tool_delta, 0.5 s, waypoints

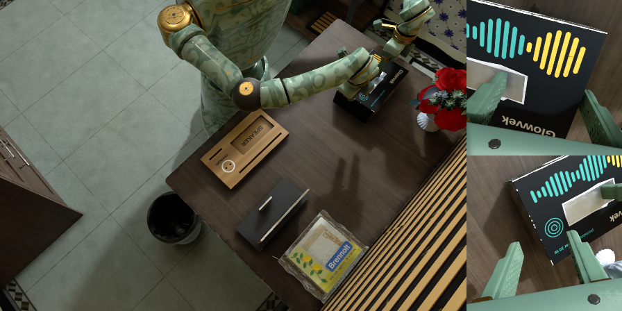R 330 953 586, 28 93 22, 73 -36 58, 50. L 451 1013 717, -12 98 -14, 67 19 72, 80. Base. Camera 1857, -6 93 37, 100 6 0

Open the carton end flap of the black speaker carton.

R495535554498499502500 L500499505499500500499 B500500499
